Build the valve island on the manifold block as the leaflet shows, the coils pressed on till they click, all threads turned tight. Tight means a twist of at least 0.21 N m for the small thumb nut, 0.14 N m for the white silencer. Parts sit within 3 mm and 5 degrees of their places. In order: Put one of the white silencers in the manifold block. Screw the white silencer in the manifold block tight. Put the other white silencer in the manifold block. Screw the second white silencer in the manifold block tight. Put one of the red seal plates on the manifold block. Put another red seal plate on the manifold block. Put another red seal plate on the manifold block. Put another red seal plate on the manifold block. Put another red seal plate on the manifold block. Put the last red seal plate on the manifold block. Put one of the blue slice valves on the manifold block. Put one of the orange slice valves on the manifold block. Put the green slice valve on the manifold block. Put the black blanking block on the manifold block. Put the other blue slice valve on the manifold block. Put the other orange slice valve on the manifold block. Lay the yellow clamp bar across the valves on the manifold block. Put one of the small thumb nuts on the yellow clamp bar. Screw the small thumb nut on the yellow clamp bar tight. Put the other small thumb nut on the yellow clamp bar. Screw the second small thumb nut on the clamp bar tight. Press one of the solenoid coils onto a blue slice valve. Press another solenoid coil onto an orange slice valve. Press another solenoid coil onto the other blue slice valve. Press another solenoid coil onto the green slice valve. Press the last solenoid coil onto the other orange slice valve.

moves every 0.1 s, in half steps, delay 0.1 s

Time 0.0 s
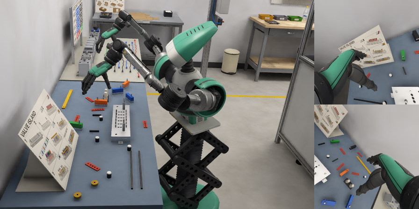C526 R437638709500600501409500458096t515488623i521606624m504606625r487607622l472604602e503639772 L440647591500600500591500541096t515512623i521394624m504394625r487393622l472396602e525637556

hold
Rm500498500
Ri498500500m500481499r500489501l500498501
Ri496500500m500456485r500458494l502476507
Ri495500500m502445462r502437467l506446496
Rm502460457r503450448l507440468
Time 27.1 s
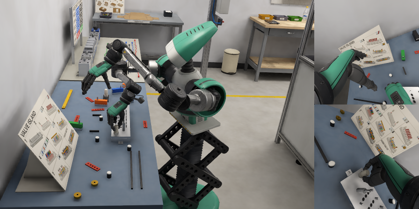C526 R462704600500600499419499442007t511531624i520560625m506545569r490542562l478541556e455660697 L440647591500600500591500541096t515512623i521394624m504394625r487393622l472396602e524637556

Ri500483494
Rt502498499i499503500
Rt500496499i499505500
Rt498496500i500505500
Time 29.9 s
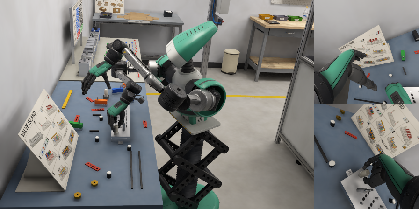C526 R462704600500600499419499442009t504530624i527563625m506545569r490542562l478541556e456660697 L440647591500600500591500541096t515512623i521394624m504394625r487393622l472396602e525637556

Rt506512499i496488497
Rt513516498i492484495
Rt515510499i493488496
Rt515510498
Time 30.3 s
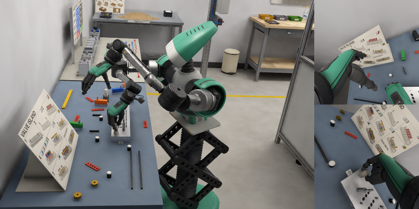C526 R462704600500600499419499442000t503537624i527556624m506545569r490542562l478541556e456660697 L440647591500600500591500541096t515512623i521394624m504394625r487393622l472396602e524637556

hold
Rt513512496i495488494
Rt513513495i495487494
Rt513515494i495486493
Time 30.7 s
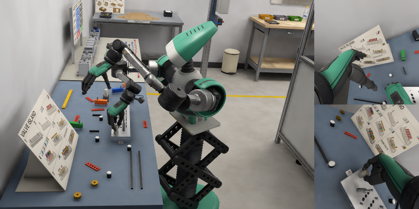C526 R462704600500600499419499442003t508534624i524558625m506545569r490542562l478541556e455660697 L440647591500600500591500541096t515512623i521394624m504394625r487393622l472396602e524637556

hold
Rt510518493i497483493
Rt509519493
Rt503500499i498501500
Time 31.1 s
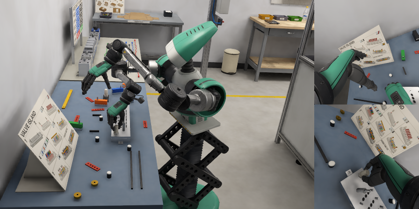C526 R462704600500600499419499442007t514531624i516561625m506545569r490542562l478541556e455660697 L440647591500600500591500541096t515512623i521394624m504394625r487393622l472396602e524637556

Rt501497499i500503500
Rt500496500i499505500
Rt498497500i502503500
Rt492499500i507500500
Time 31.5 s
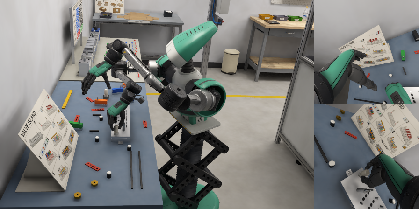C526 R462704600500600499419499442013t516528624i515565625m506545569r490542562l478541556e455660697 L440647591500600500591500541096t515512623i521394624m504394625r487393622l472396602e524637556

Rt487503500i512496500
Rt486507500i512493500
Rt492508499i507493499
Rt502511499i499490498
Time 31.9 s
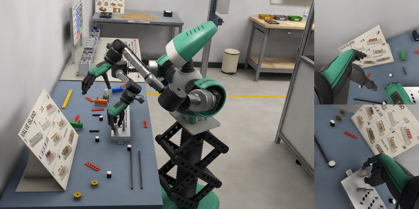C526 R462704600500600499419499442007t501531624i529561625m506545569r490542562l478541556e456660697 L440647591500600500591500541096t515512623i521394624m504394625r487393622l472396602e525637556

Rt511515498i493485495
Rt513515497i492484494
Rt515510499i494489496
Rt515510498
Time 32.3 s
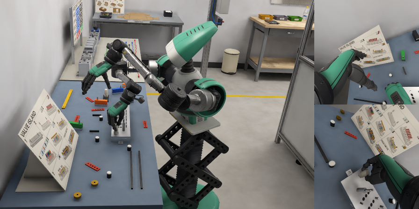C526 R462704600500600499419499442000t503537624i526556625m506545569r490542562l478541556e456660697 L440647591500600500591500541096t515512623i521394624m504394625r487393622l472396602e524637556

Rt515511497i495488495
Rt514513495i494487493
Rt514515494i495486493
Ri496485493
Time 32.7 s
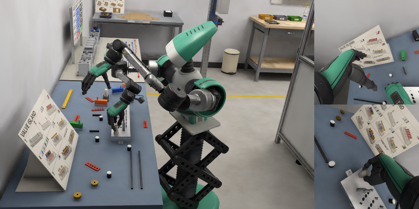C526 R462704600500600499419499442005t508533624i522560625m506545569r490542562l478541556e455660697 L440647591500600500591500541096t515512623i521394624m504394625r487393622l472396602e524637556

Rt512518493i497484493
Ri497483493
hold
Rt502499499i499502500
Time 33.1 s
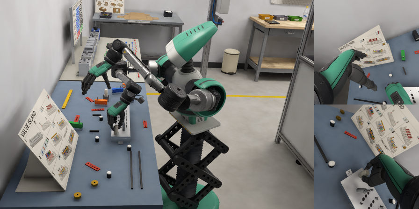C526 R462704600500600499419499442008t515531624i515561625m506545569r490542562l478541556e455660697 L440647591500600500591500541096t515512623i521394624m504394625r487393622l472396602e524637556

Rt501496499i500505500
Rt500496500
Rt495498500i505502500
Rt488501500i510498500
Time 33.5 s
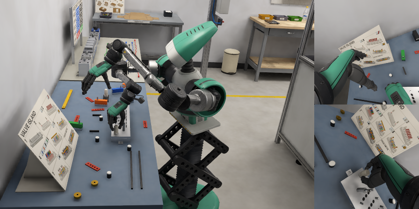C526 R462704600500600499419499442013t516527624i516566625m506545569r490542562l478541556e455660697 L440647591500600500591500541096t515512623i521394624m504394625r487393622l472396602e524637556

Rt486506500i513494500
Rt490508500i510492500
Rt498510500i502491499
Rt508513498i495487496
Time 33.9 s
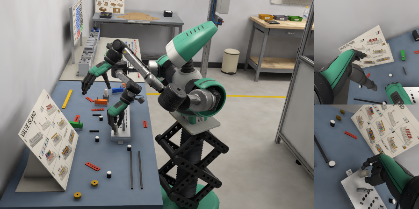C526 R462704600500600499419499442004t501533624i530559625m506545569r490542562l478541556e456660697 L440647591500600500591500541096t515512623i521394624m504394625r487393622l472396602e525637556

Rt513515497i492484494
R500500500t515510498i494488495
Ri494488495
Rt514511497
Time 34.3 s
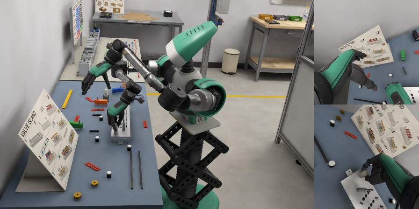C526 R462704600500600499419499442000t504536624i527555625m506545569r490542562l478541556e456660697 L440647591500600500591500541096t515512623i521394624m504394625r487393622l472396602e524637556

Rt514512496i493488494
Rt514514495
Rt515515494i494486493
Ri496485493
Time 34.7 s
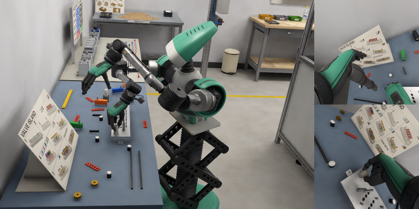C526 R462704600500600499419499442005t507533624i523559625m506545569r490542562l478541556e455660697 L440647591500600500591500541096t515512623i521394624m504394625r487393622l472396602e524637556

Rt512518493i497484493
hold
Rt504500500i497501500
Rt502497500i498504500
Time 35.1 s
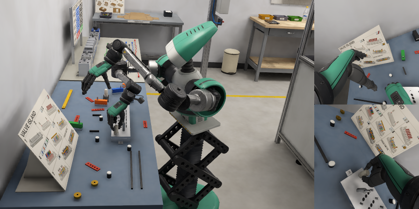C526 R462704600500600499419499442008t514531624i517562625m506545569r490542562l478541556e455660697 L440647591500600500591500541096t515512623i521394624m504394625r487393622l472396602e524637556

Rt502496500i499504500
Rt497497500i502503500
Rt491500500i508500500
Rt486504500i512496500
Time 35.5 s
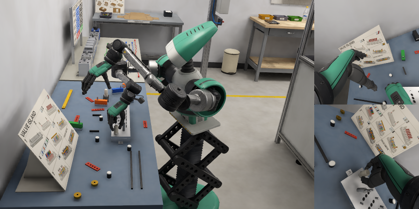C526 R462704600500600499419499442014t514527624i517566625m506545569r490542562l478541556e456660697 L440647591500600500591500541096t515512623i521394624m504394625r487393622l472396602e524637556

Rt487507500i512493500
Rt495509499i506492499
Rt505512499i498489498
Rt512515497i492484495
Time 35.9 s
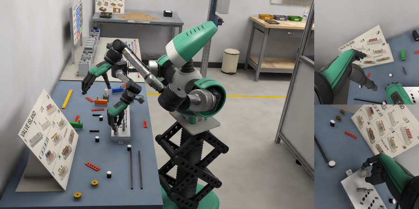C526 R462704600500600499419499442002t501535624i530558625m506545569r490542562l478541556e456660697 L440647591500600500591500541096t515512623i521394624m504394625r487393622l472396602e524637556

Rt513515497i492484494
Rt514510498i494488495
Rt515510498
Rt515511497i494488494
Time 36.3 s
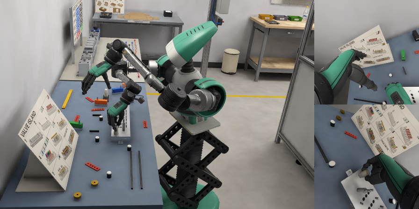C526 R462704600500600499419499442000t504536624i526556625m506545569r490542562l478541556e456660697 L440647591500600500591500541096t515512623i521394624m504394625r487393622l472396602e524637556

Rt515513495
Rt514515494i495486493
Rt513517494i496485493
Rt512518493i497484493
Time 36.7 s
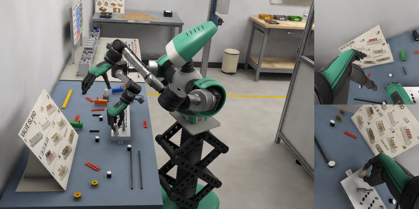C526 R462704600500600499419499442006t509532624i521560625m506545569r490542562l478541556e455660697 L440647591500600500591500541096t515512623i521394624m504394625r487393622l472396602e524637556

hold
hold
Rt503498500i498502500
Rt502495500i498505500
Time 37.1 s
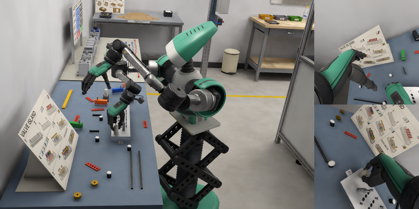C526 R462705600500600499419499442008t514531624i517562625m506545569r490542562l478541556e455660697 L440647591500600500591500541096t515512623i521394624m504394625r487393622l472396602e524637556

Rt500496500i500504500
Rt494498500i506502500
Rt488503500i511498500
Rt486507500i513494500
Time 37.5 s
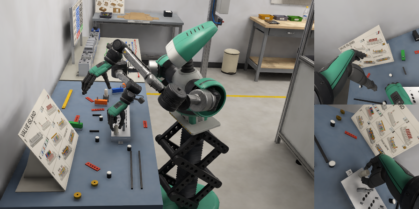C526 R462704600500600499419499442014t512527624i520566625m506545569r490542562l478541556e456660697 L440647591500600500591500541096t515512623i521394624m504394625r487393622l472396602e525637556

Rt490508499i508492499
Rt500510499i500490498
Rt510514498i494486496
Rt514516497i492484494
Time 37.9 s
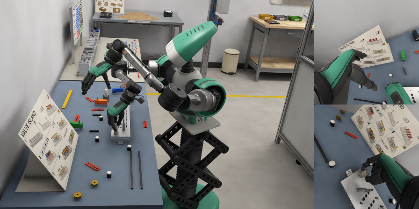C526 R462704600500600499419499442000t502536623i528556624m506545569r490542562l478541556e456660697 L440647591500600500591500541096t515512623i521394624m504394625r487393622l472396602e524637556

Rt515510499i494488496
Rt514510498
Rt515511497i494488495
Rt514513496i493487494
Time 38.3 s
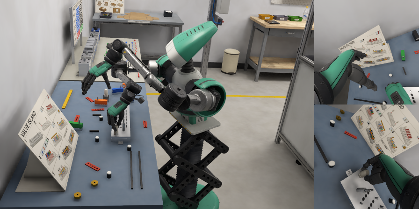C526 R462704600500600499419499442001t505535624i527556625m506545569r490542562l478541556e456660697 L440647591500600500591500541096t515512623i521394624m504394625r487393622l472396602e524637556

Rt514514495i493486493
Rt514516494i495485493
Rt513518493
Ri499483493
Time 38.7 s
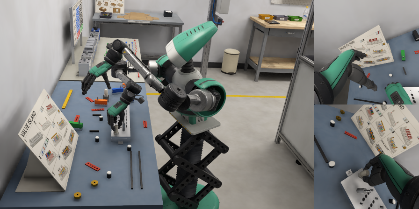C526 R462704600500600499419499442007t511531624i519561625m506545569r490542562l478541556e455660697 L440647591500600500591500541096t515512623i521394624m504394625r487393622l472396602e524637556

hold
Rt502499499i498501499
Rt501496499i500504500
Rt500496499i499504499
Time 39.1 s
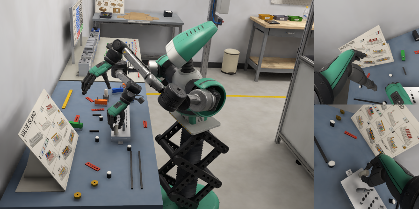C526 R462704600500600499419499442010t515529624i515563625m506545569r490542562l478541556e455660697 L440647591500600500591500541096t515512623i521394624m504394625r487393622l472396602e524637556

Rt496498500i504502500
Rt490501500i510499500
Rt486505500i513495500
R500500500t488507500i511493500
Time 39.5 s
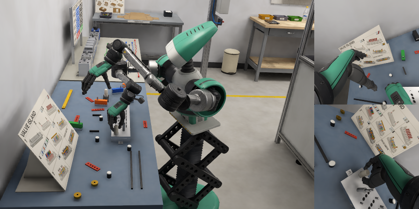C526 R462704600500600499419499442013t509528624i522565625m506545569r490542562l478541556e456660697 L440647591500600500591500541096t515512623i521394624m504394625r487393622l472396602e525637556

Rt496509500i504492499
Rt506513499i496488497
Rt513516497i492484494
Rt515510499i493488496
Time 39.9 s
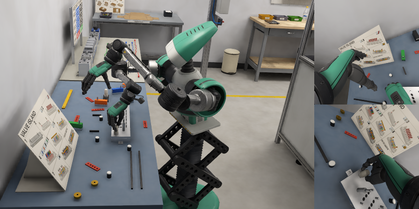C526 R462705600500600499419499442000t502536624i528555624m506545569r490542562l478541556e456661697 L440647591500600500591500541096t515512623i521394624m504394625r487393622l472396602e524637556

Rt515510498
Ri494488495
Rt514512496
Rt514514495i495486493
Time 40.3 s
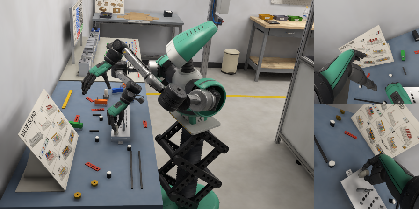C526 R462704600500600499419499442002t506534624i525557625m506545569r490542562l478541556e456660697 L440647591500600500591500541096t515512623i521394624m504394625r487393622l472396602e524637556

Rt514516494i495486493
Rt514517494i495485493
Rt513518493i496484493
hold
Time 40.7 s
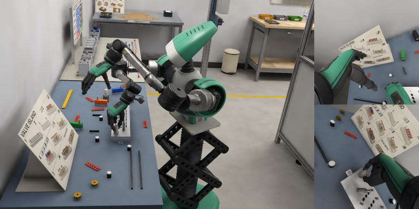C526 R462705600500600499419499442006t510531624i520560625m506545569r490542562l478541556e455661697 L440647591500600500591500541096t515512623i521394624m504394625r487393622l472396602e524637556

Rt505500499i496501500
Rt503498500i497503500
Rt502496500i498505500
Rt498497500i501503500
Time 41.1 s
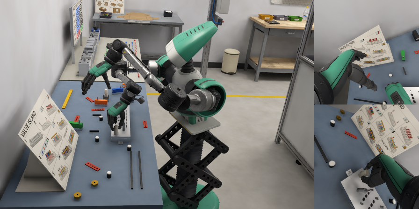C526 R462705600500600499419499442011t515529624i515564625m506545569r490542562l478541556e455661697 L440647591500600500591500541096t515512623i521394624m504394625r487393622l472396602e524637556

Rt492499500i507501500
Rt487503500i512496500
Rt487507499i513493499
Rt492508499i507492499
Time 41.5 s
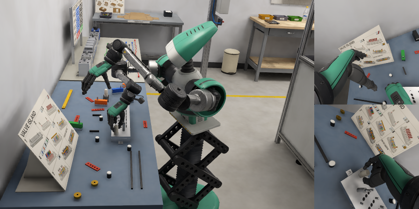C526 R462705600500600499419499442011t505528624i525564625m506545569r490542562l478541556e456661697 L440647591500600500591500541096t515512623i521394624m504394625r487393622l472396602e524637556

Rt502511499i499490498
Rt511515498i493486496
Rt513516497i492484494
Rt515510499i494488496
